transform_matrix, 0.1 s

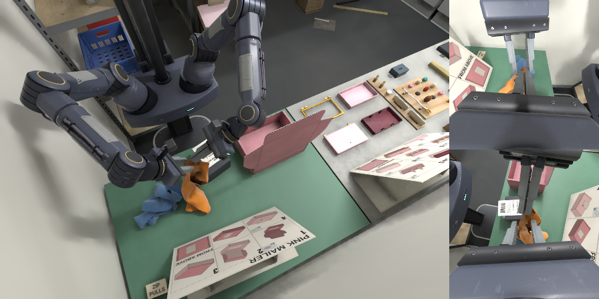R 538 -53 1080, -17 57 -81, 96 28 0, 28. L 534 -16 1095, -2 -85 -53, -100 3 0, 2. Base. Camera 859 -40 1754, -42 16 -89, 41 91 -3
right matrix: -0.222 0.961 -0.167 0.538 0.774 0.277 0.569 -0.053 0.593 -0.003 -0.805 1.080; gripper: 0.028
left matrix: -0.016 -1.000 -0.021 0.534 -0.533 0.026 -0.846 -0.016 0.846 -0.002 -0.533 1.095; gripper: 0.002
base: 0.000 0.000 0.000

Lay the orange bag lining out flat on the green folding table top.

right matrix: -0.225 0.960 -0.165 0.538 0.774 0.279 0.569 -0.053 0.592 0.000 -0.806 1.080; gripper: 0.030
left matrix: -0.017 -1.000 -0.024 0.534 -0.532 0.029 -0.846 -0.016 0.846 -0.002 -0.532 1.095; gripper: 0.004
